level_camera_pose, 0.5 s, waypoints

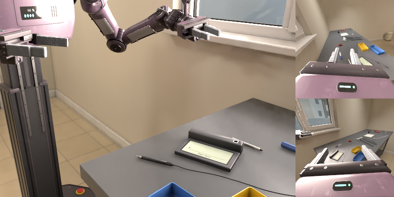R -207 118 605, 99 7 -9, -9 -2 -100, 110. L 208 142 925, 49 12 -87, -87 20 -46, 36. Camera 439, 0 37 93, 100 0 0
R448530401599507491491498400110 L552536481549512413413520454036

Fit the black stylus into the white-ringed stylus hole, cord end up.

L554547456578531446442508419036
